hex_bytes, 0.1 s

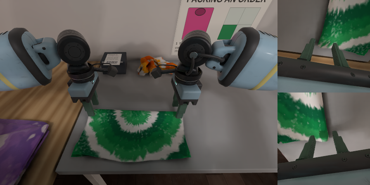R 133 327 279, 0 100 -5, 0 5 100, 43. L -159 329 289, 0 100 -6, 0 -6 -100, 43. Base. Head 0 42. Camera 364, 0 67 74, 100 0 0

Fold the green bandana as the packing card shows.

8197C87DD7E18058719AF8288027DA8028158749B5800800800800800
